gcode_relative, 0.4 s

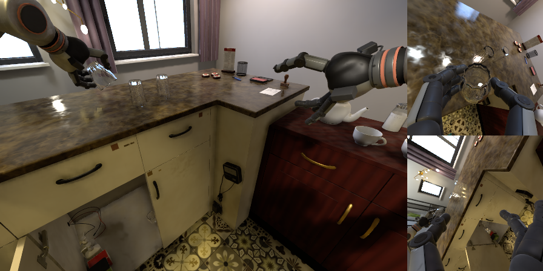R 481 -330 1158, 87 30 -39, -12 -64 -76, 95, tips 0 -58 145, 23 102 129, 0 55 147, -23 102 129. L 788 173 1158, 76 -23 -61, 14 -86 50, 54, tips 0 37 145, 23 -23 147, 0 -34 147, -23 -36 146. Base. Head -14 32. Camera 137 -22 1271, 83 -21 -52, -25 -97 0

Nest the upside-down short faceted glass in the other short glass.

T1 G91 G1 X28.1 Y84.0 Z11.2 A15.8 B-1.9 C-0.4 S95.2
T2 G91 G1 X-44.9 Y-50.3 Z17.0 A-15.0 B5.0 C4.1 S39.0
